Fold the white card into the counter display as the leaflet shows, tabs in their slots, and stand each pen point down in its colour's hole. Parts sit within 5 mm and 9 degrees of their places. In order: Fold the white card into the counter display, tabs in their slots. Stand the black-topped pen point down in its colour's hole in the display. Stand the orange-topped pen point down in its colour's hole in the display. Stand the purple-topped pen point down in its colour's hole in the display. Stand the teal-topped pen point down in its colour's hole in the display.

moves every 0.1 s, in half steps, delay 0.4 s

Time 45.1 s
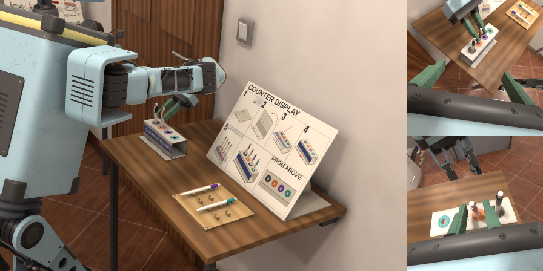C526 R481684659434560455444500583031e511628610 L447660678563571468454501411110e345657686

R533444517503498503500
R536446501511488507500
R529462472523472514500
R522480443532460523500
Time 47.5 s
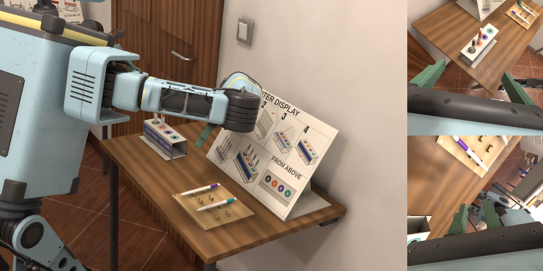C526 R514680596451577459508457410031e536624544 L447660678563571468454501411110e345657686

R522560476519476515500
R509562489511488507500
R501548497
R500528500
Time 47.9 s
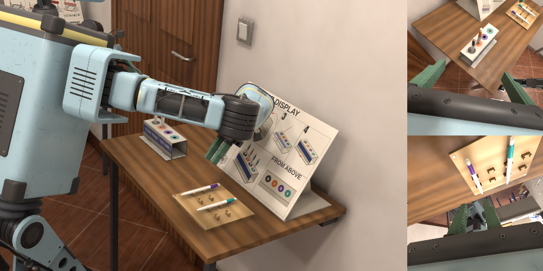C526 R524686585449579466546492412031e534623532 L447660678563571468454501411110e345657686

R500512500
hold
hold
R498508501
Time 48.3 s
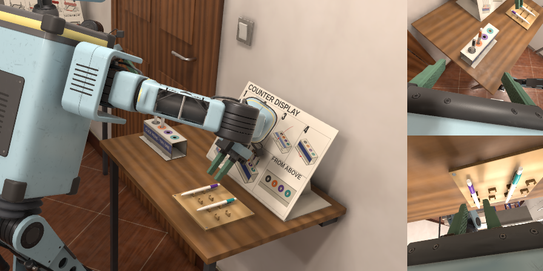C526 R526697583448579467553501415031e534626532 L447660678563571468454501411110e345657686

R498518501
R498534501
R498542501e503508518
R499534498
R501518502
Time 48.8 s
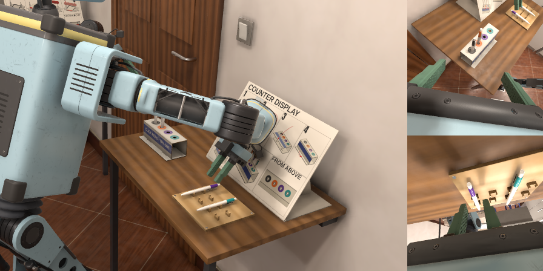C526 R526699583448579468553500415031e534627532 L447660678563571468454501411110e345657686

hold
hold
hold
R501500497500498500470
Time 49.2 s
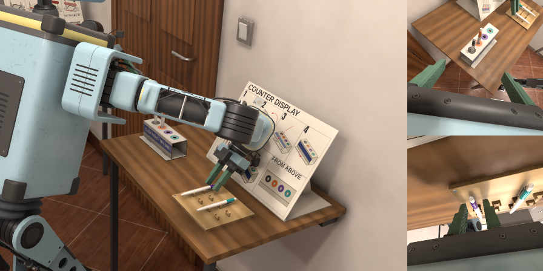C526 R526706583448579467553500415031e534628535 L447660678563571468454501411110e345658687

hold
R500500500
hold
hold
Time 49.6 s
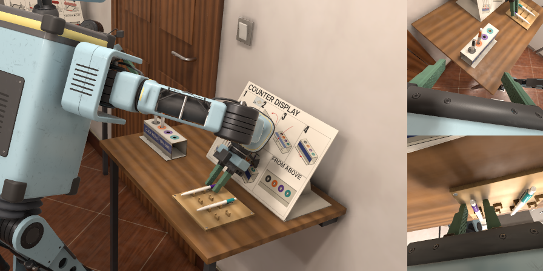C526 R526707583448579467553500415031e534629535 L447660678563571468454501411110e345658687

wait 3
R500484500
R500466500497502499500
R499444503497504497500
R494430506494508495500
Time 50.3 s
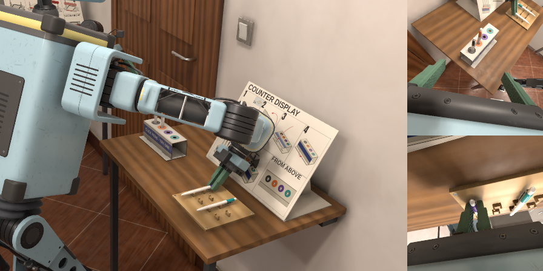C526 R526707583448579467554500416010e534629535 L447660678563571468454501411110e345658687

R483430514482520491500
R470440524472534484500
R460450533461544477500
R455456537456552472500
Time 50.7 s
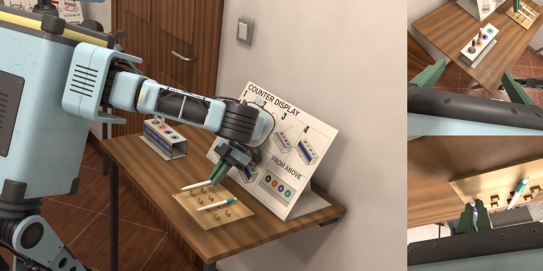C526 R526700583449579467553499415010e534626533 L447660678563571468454501411110e345658687

R454458540452554469500
R453458538452556469500
R453458538453556471500e506490546
R454460540455556470500
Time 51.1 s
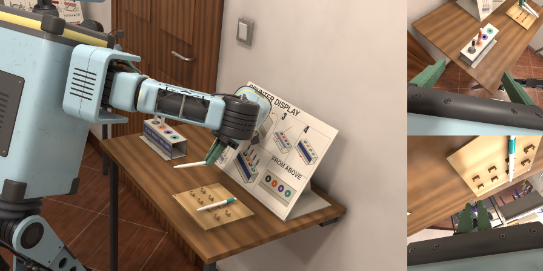C526 R520687588450579464531477408010e535624534 L447660678563571468454501411110e345658687

R454460540454556468500
R456460539452556469500
R459464544452556469500
R465470549452556469500
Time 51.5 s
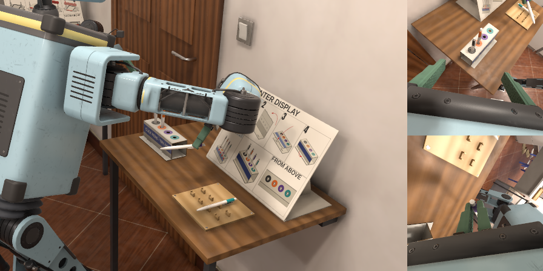C526 R510678596451576457484444419010e536623544 L447660678563571468454501411110e345657687

R471476553452556469500
R476480558455556470500e493484563
R479484559455556470500
R481484560454556468500
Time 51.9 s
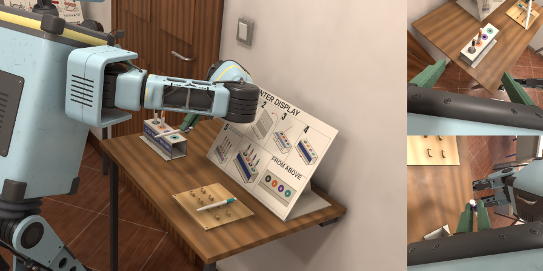C526 R501670604450572452447431451010e536622555 L447660678563571468454501411110e345657686

R479484561454556468500
R479484561454556468500
R479486559452556469500
R481486560455554470500
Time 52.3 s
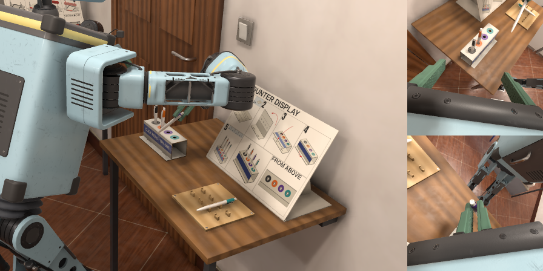C526 R495665616445567450422437503010e535619569 L447660678563571468454501411110e345657687

R483494560461546475500e478478549
R486500561468538479500e474486552
R489514560481524485500e472502553
R492524555491512492500
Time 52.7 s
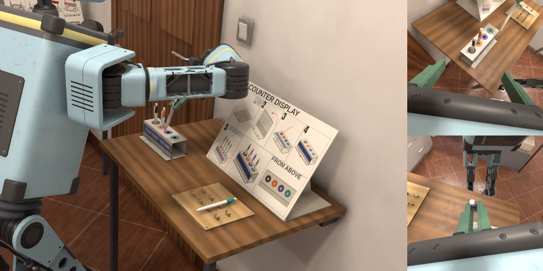C526 R490661630438562452425471560010e531616581 L447660678563571468454501411110e345657687

R494524542
R498518526
R500510513
hold
